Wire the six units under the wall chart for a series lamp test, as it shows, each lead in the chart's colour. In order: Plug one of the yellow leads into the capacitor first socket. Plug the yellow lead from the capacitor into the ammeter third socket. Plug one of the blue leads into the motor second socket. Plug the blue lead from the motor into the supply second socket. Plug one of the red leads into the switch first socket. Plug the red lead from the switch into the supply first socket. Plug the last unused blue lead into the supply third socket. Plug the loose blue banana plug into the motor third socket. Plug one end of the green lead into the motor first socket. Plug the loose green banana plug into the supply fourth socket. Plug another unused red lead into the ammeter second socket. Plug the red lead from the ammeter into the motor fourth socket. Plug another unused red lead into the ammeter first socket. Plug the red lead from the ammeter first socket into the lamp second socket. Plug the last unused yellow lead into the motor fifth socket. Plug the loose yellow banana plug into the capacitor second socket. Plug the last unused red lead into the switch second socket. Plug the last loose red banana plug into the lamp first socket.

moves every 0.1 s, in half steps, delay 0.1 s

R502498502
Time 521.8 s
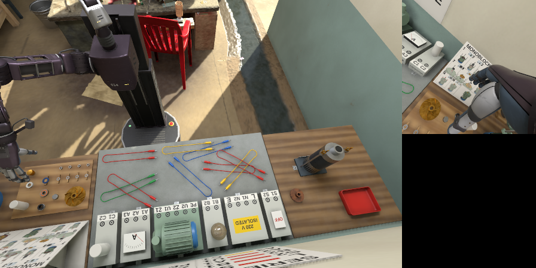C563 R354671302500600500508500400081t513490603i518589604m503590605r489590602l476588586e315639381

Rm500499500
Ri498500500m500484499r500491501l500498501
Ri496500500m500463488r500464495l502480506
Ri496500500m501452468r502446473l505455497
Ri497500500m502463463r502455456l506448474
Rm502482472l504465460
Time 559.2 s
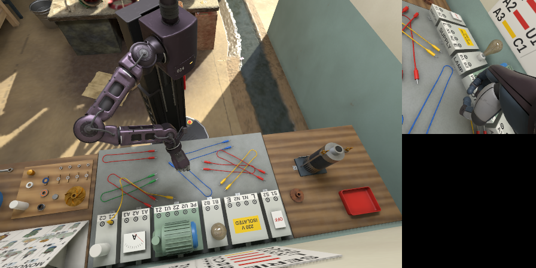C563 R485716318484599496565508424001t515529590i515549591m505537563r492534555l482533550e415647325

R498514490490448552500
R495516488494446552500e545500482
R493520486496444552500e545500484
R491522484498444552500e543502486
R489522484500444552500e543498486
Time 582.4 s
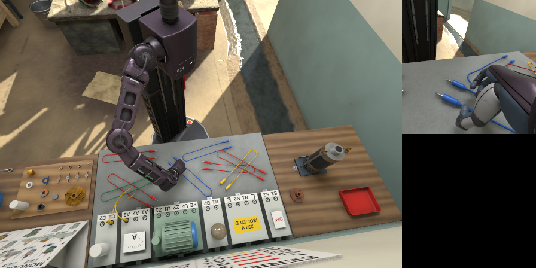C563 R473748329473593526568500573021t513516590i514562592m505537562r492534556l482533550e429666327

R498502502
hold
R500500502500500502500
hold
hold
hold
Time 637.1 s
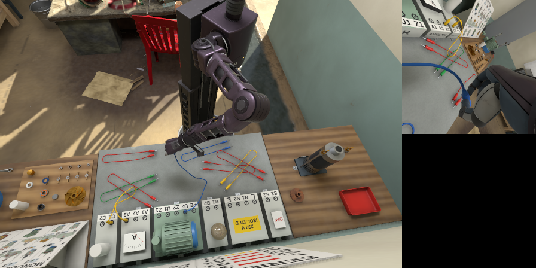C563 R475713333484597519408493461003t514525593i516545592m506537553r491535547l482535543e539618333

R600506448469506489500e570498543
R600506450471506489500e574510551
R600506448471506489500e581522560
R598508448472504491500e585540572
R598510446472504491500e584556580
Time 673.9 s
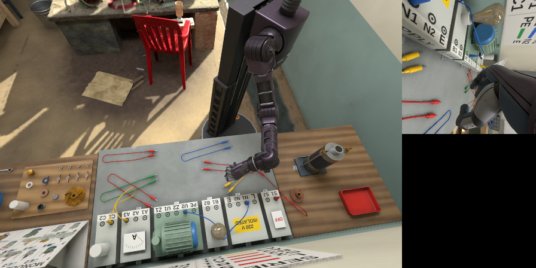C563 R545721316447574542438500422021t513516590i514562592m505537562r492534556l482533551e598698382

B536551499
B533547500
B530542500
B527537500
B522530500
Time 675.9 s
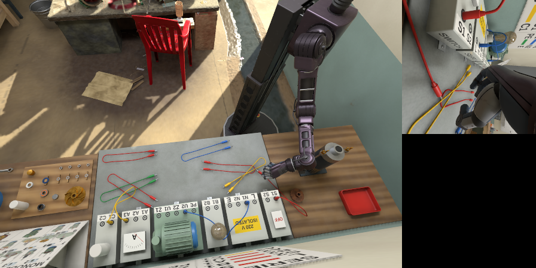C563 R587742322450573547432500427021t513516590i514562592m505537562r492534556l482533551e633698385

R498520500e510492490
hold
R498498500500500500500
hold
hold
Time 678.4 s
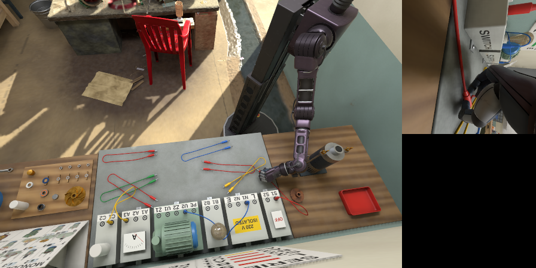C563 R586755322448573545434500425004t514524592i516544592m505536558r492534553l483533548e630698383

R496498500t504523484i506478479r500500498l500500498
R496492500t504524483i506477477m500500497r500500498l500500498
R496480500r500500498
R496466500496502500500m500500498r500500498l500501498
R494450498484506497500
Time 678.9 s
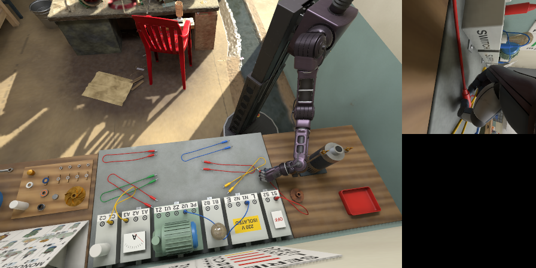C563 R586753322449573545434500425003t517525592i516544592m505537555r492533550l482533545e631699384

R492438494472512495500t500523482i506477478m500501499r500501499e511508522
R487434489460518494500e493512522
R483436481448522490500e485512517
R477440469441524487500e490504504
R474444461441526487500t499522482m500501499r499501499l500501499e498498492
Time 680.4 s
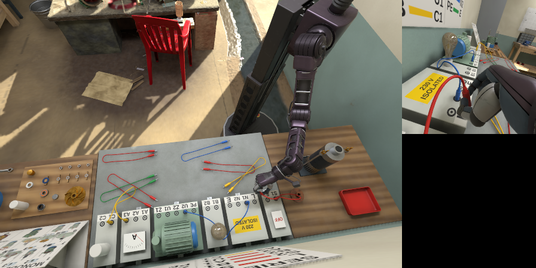C563 R570726287487579441401485503003t518526592i516545592m505538552r491535547l482535543e622697376

R491516478465512480500t497522482i506477477r500501499
R495512488477508487500
R496506496
hold
Rt500520484i506475476
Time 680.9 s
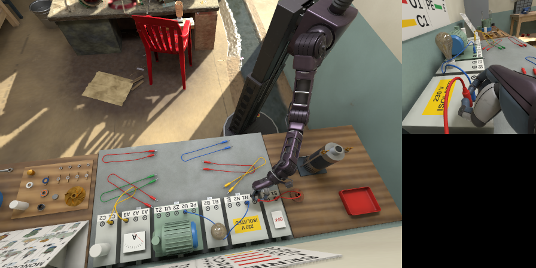C563 R569729282491566425401500512002t513528590i516546592m505538552r491536547l482535543e621696375

Rt504518487
Rt508515490
Ri505477478
Rt513516491i505481482
R494500500t508519489i501494501
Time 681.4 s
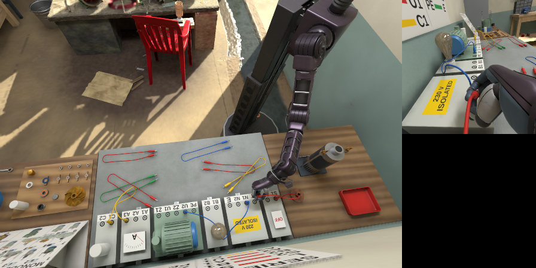C563 R569729282491566425401500512000t511535585i520526576m505539551r491536547l482535543e621696375

Rt506515492i499502507
Rt504505499i497509511m500499503r500500501
Rt504494503i497517511m500498504r500499503l500499502
R498498500m500498506r500499505l501499504
Rm500499507r500499506l501498505
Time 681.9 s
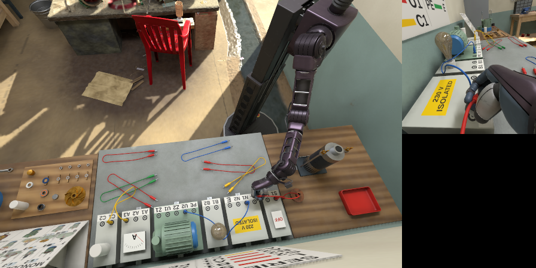C563 R569729282491566425401500512000t510536589i518530583m505537554r491535548l482534544e620696375

Rm500499506r500499505l501499504
Ri498510507m500500505l500499503
Rt505499499i498509506m500500504r500500502l500500502
Rt506507495i500502502m500500501r500500501l500500501
Rt509527477i504483484m500500498r500500498l500500498
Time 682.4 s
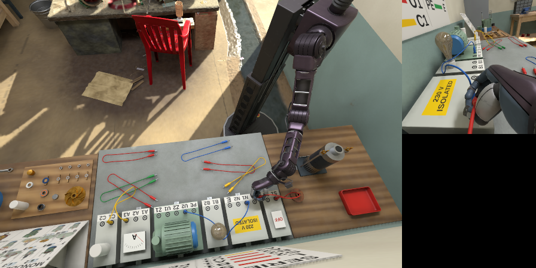C563 R569729282491566425401500512000t510531591i518535586m505537561r492534554l482533549e620696375

Ri504483485l501500498
Rt510523480i505485488m500500497
Rt508512491i503494497m500500497r500500498l501501498
Ri500501506m500500498r500500498l500500498
Rm500500498r500500498l500500498
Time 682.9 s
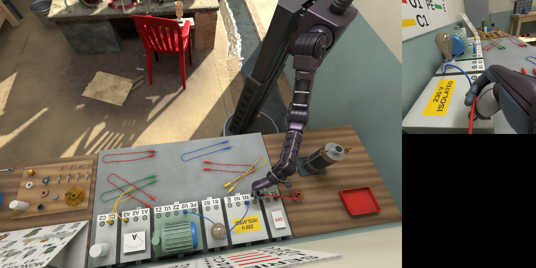C563 R569729282491566425401500512000t512546583i521520574m505537557r492534552l483533547e620696375

Rt507510492i499502504m500500498r500500498l500500498
Rt507510492i499501501m500500498r500500498
Ri500501500m500500498r500501498
Rt507510491m500500498r500501498l499501499
Ri500500501m500500498
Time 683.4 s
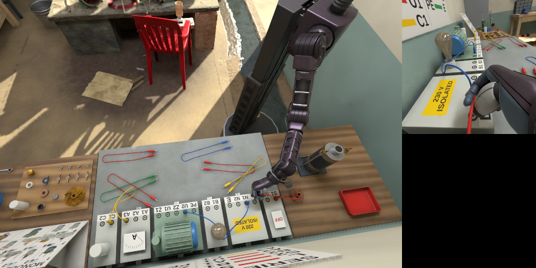C563 R569729282491566425401500512000t511549583i520521577m505538555r492534549l482533544e620696375

Rr500501499
Ri500500501m500500498r500501499l500501499
hold
hold
hold
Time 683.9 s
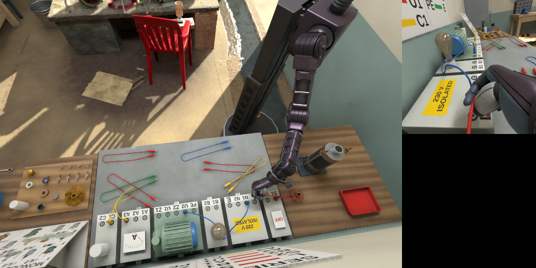C563 R569729282491566425401500512000t511549583i520521577m505538553r492536547l481535543e620696375

hold
hold
hold
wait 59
R496494504
R496488506
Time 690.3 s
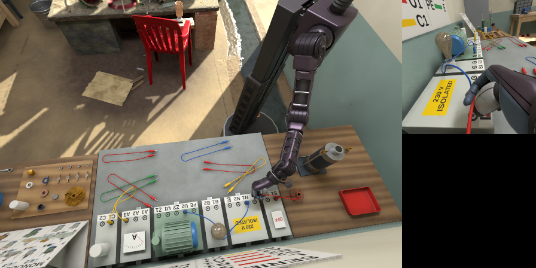C563 R569729282491566425401500512000t511549583i520521577m505538553r492536547l481535543e620696375

R497480512
R495474520504500502500
R494470534512498503500
R496472546520494505500
R499480562530490507500
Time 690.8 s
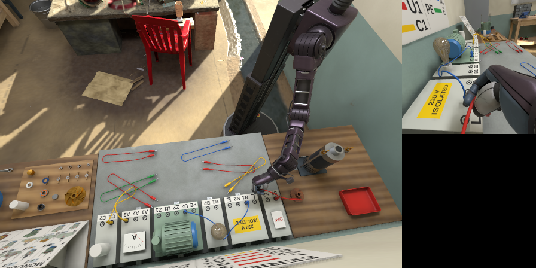C563 R569723289490571431401496510000t511549583i520521577m505538553r492536547l481535543e623698379

R501490576538488510500
R506500584540488510500
R510508586538488508500
R512516586536490506500e503522558
R512522584534490506500e475528569
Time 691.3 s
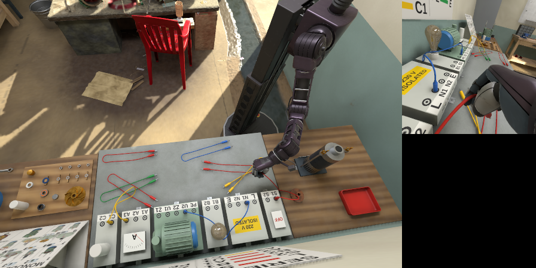C563 R571724311490589456401487497000t511549583i520521577m505538553r492536547l481535543e626703392

R512528584534490506500e455530576
R514532583534490504500e451524574
R516538581534488502500e483514565
R515540577534488502500e520504553
R515544575534488502500e538500544
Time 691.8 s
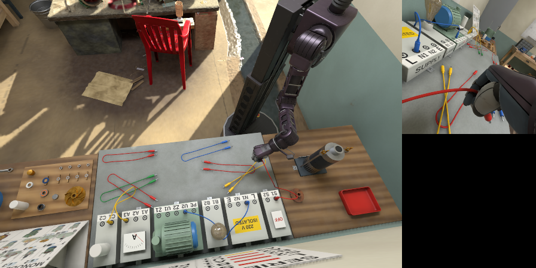C563 R575733333488598484403486482000t511549583i520521577m505538553r492536547l481535543e619708409

R515548573536488502500e536498540
R513554569538488500500e532496535
R513558563540486500500e525496525
R510562552542486498500e521496511
R508560538540486498500e514498497
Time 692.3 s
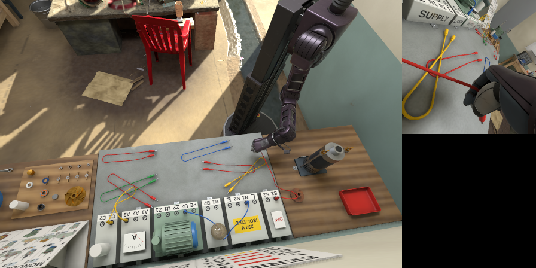C563 R579747351487598516406493467000t511549583i520521577m505538553r492536547l481535543e625708418

R505546522532488499500e510498490
R503530512522492499500e508498490
R500514506
R498504502
hold
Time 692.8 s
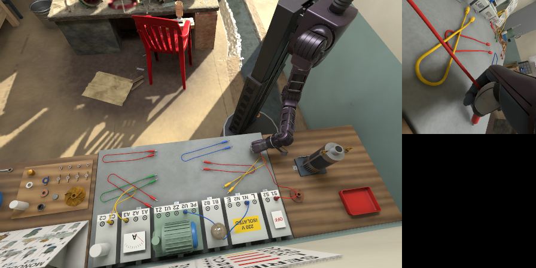C563 R580754355486594531408500461000t511549583i520521577m505538553r492536547l481535543e626708416

hold
hold
Rt507508492i500500501
R498500498t505503502i497508513m500500501r500500501l500500501
R498498498t502481519i494534529m500498504r500497503l500499503
R498496498t501449521i493552528m500499506r500497506l501498506
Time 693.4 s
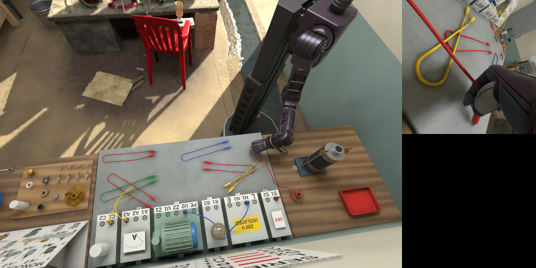C563 R580754355486594531408500461000t510549588i518525587m505538554r492535548l481535544e626708416

R498494500t497447516i495555519m500498507r500499507l501499504
R498498502502500498500t503457506i497547505m500500506r500500505
R498506502t503479498i498542495l500500501
R498504500i500530492r500500501l500500501
R498500500500500500500i501519492
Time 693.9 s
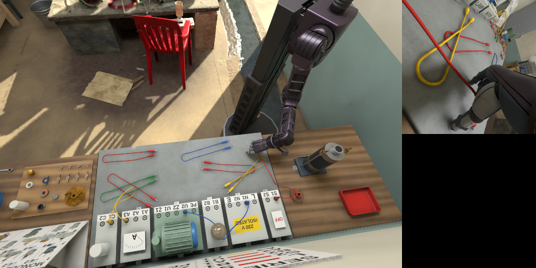C563 R581754355487594532408501461057t512494604i512592602m505537562r492533555l482533548e626708416

Rt501499500i500498501l500500501
Ri500489505
hold
Ri500493503
hold
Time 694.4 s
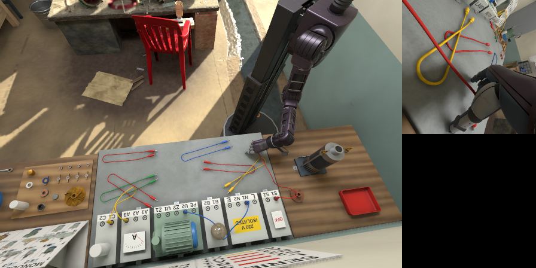C563 R581753355487594532408500461056t512493604i513587605m505537562r492533555l482533549e626708416

hold
Ri500499500
R496498500
R492498498
R486496497e506498492
R480496493
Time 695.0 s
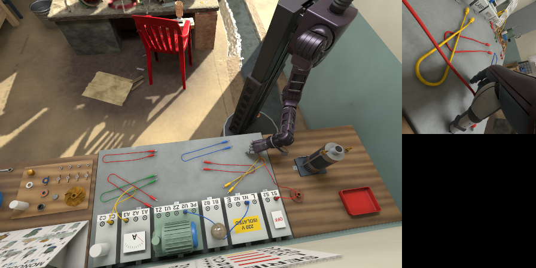C563 R580753355487594532408500461055t513493604i513585605m505537562r492533555l482533549e626708415

R475492489
R475486487e501500482
R477478487e511496477
R483470487e519494477
R487472489e519494479
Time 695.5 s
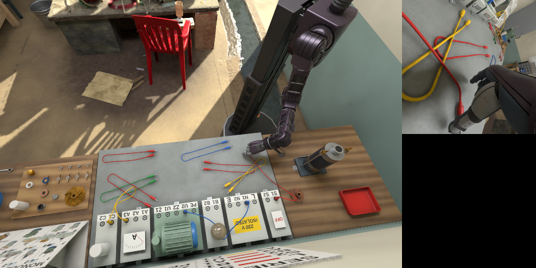C563 R575750352487594532408500461055t513493604i513585605m505537562r492533555l482533549e626707410

R492478492e517494483
R494486496
hold
hold
hold
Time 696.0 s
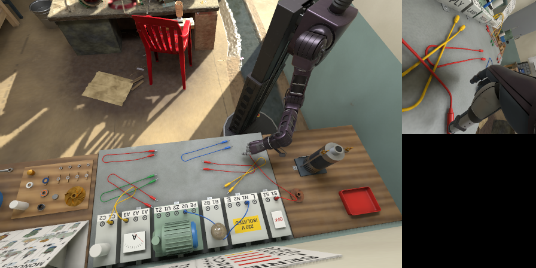C563 R574746350487594532408500461055t513493604i513585605m505537562r492533555l482533549e628707408

R498492498492498502500t500506499i499493498l501499501e501502514
R498484494482496507500t500511495i500486489e491506532
R499470488467492513500t500513489i500486487e475510557
R503458484455486516500t500511487i501490488e457510578
R509448476445478514500t500509490i501492495e438506587
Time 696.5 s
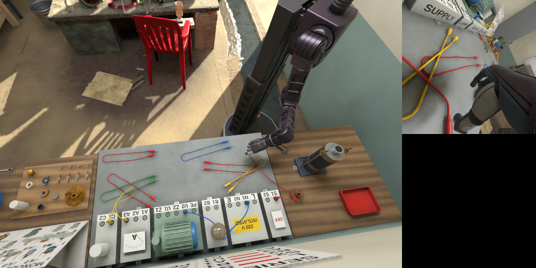C563 R574740347477597510411484457033t513507596i513569593m505537562r492533555l482532550e622709419

R513444467442468513500t501509495i501497499e420500584
R516444461446458504500t500503498i500496500e397492571
R518444455454448496500t500501500i500499500e370484554
R520450453467442485500t500506499i501493498m500500499r500500499l500500499e343470525
R520456453483438477500t500503500i500499500m500500501r500500501l500501500e336456497
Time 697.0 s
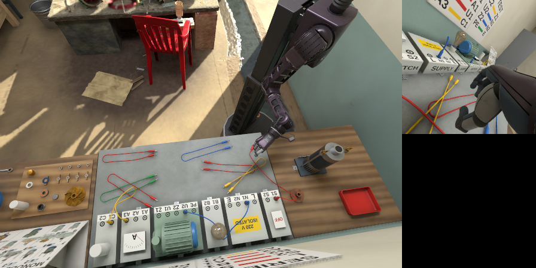C563 R580726335484591461431461439023t513514591i514563591m505537562r492533555l482532550e591706434

R516466455501440470500t500507499i501492498m500500499r500500499l500500499e347446471
R512474459514444465500t501499500i500502501m500500501r500500501l500500501
R508482466526454463500
R505488474531462467500t500497500
R501492484527474475500
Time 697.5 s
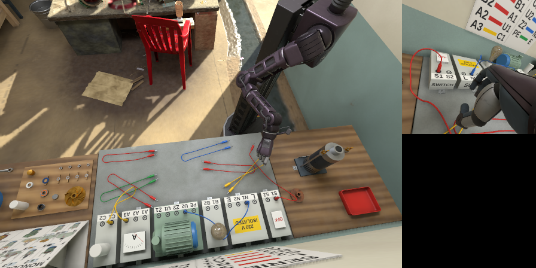C563 R585721327526593475457489411020t514517590i514562592m505537563r492533556l482533550e558690422

R498496492519486483500
R496498496510494492500
hold
hold
hold
B497496500
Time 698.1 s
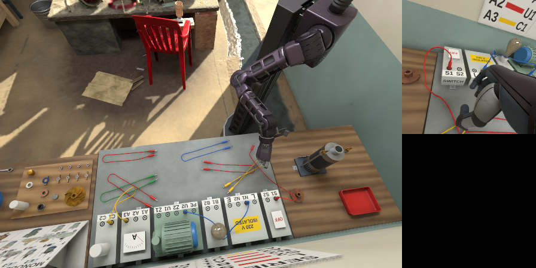C563 R586721326535593486463500407021t513516590i514562592m505537563r492533556l482533550e553685418

B492489500
B486480500
R490500500502500498500 B480473499
B475466499
B471460499
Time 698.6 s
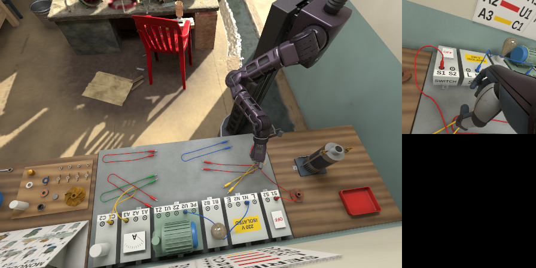C563 R574721325535593486462500407021t513516590i514562592m505537563r492533556l482533550e538685416

B468455500
B464451500
B461446499
B460444499
B460445499
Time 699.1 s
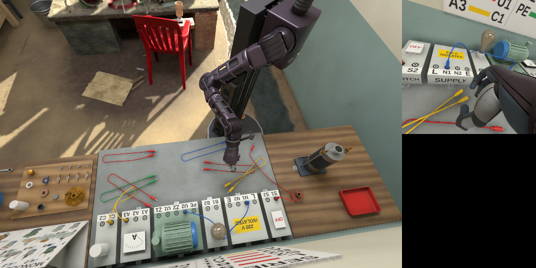C563 R540721320535592486462501407021t513516590i514562592m505537563r492533556l482533550e505685411

B460445499
B461447499
B463449499
B467454499
B470458500
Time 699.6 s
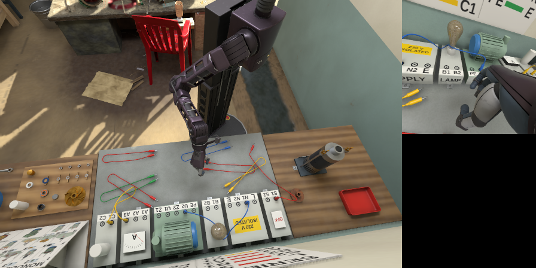C563 R505721316535592486462501408021t513516590i514562592m505537563r492533556l482533550e471685407

B474464500
B478470500
B484477499
R504500500 B490486499
B495494500
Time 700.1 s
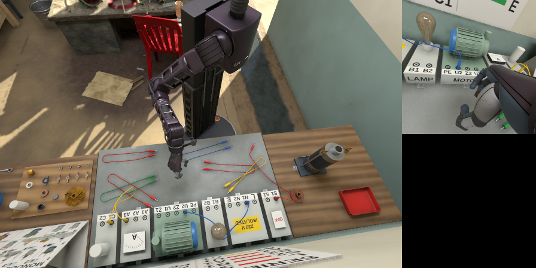C563 R484721313535592486462501408021t513516590i514562592m505537563r492533556l482533550e453685404

hold
hold
hold
hold
hold
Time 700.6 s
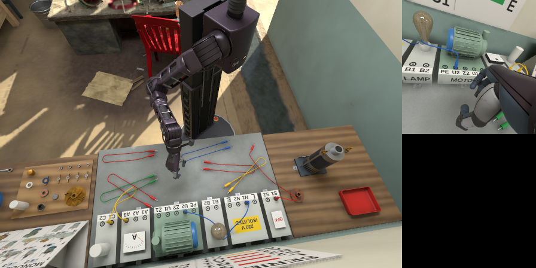C563 R484721313535593486462500408021t513516590i514562592m505537563r492533556l482533550e452685404

hold
hold
R510494504500492500500
R518490505500482500500
R539486514500468500500
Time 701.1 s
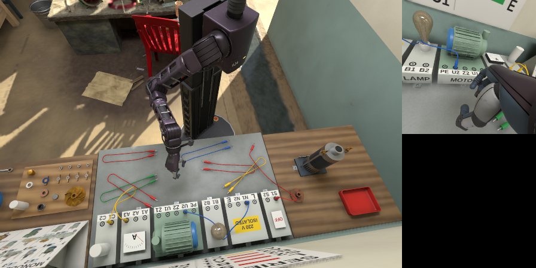C563 R484720313535593487463500407021t513516590i514562592m505537563r492533556l482533550e452685404

R559488523500458500500
R584494532500452500500
R602500540500452500500
R610510543500456500500
R614518545500458500500
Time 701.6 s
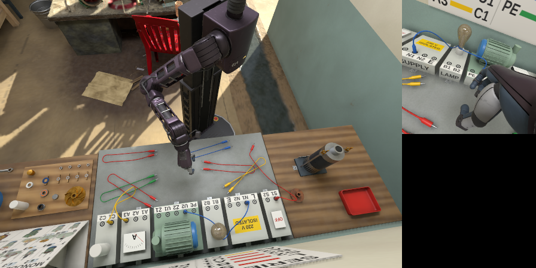C563 R503719322538593501502500400021t513516590i514562592m505537563r492533556l482533550e448680400

R614522545500462500500
R612526545500464500500
R612530543500466500500
R612532543500468498500
R610532543502468498500
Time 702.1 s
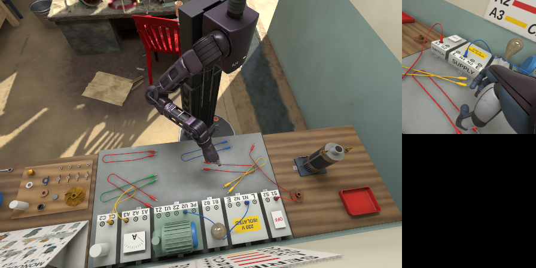C563 R532725334535593513535500406021t513516590i514562592m505537563r492533556l482533550e457688392

R610536545502466500500
R610540543500464500500
R610542543500462500500
R606546541500460500500
R602550540500456500500
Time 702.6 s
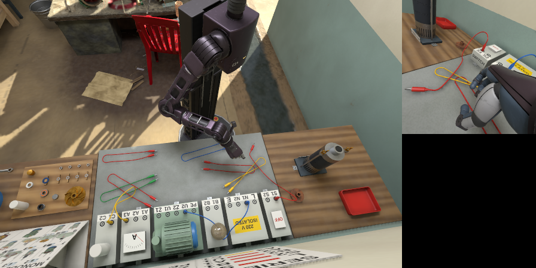C563 R559735346529593524562500422021t513516590i514562592m505537563r492533556l482533550e473698383

R590550534500454500500
R571546527500456500500
R545536518500464498500
R526524509500476498500
R512510503500488500500
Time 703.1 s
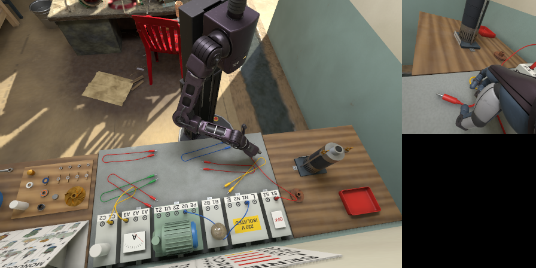C563 R577747353519593532586500449021t513516590i514562592m505537563r492533556l482533550e486699372

hold
hold
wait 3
R504500502
R506502502
hold
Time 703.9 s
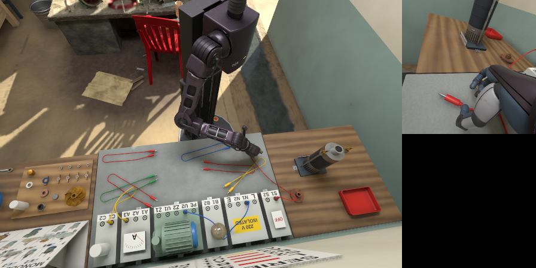C563 R578747353518593533588500452021t513516590i514562592m505537563r492533556l482533550e487699372

R502500502
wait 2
R502508510500498500500t501505500i500495500
R507518518498498500500
R509526522i501495500
R509530522498498500500i501495500
